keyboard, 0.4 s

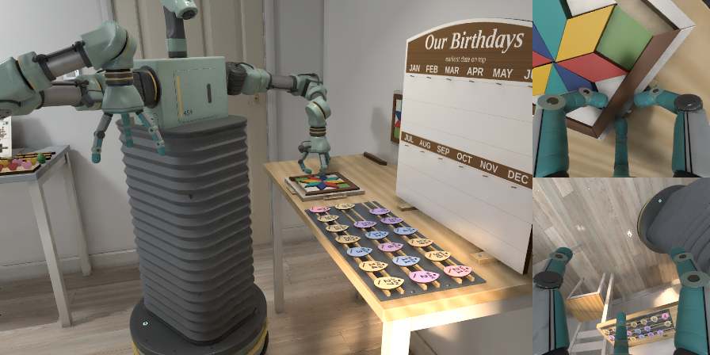R -329 209 893, 0 100 0, 66 0 75, 142, tips 0 -82 147, 71 41 147, -71 41 147. L 176 446 1394, -1 100 0, -96 -1 27, 40, tips 0 28 133, 25 -14 132, -24 -14 133. Base. Camera 468, -1 31 95, 100 4 0

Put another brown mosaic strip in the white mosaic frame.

L> a1 r10
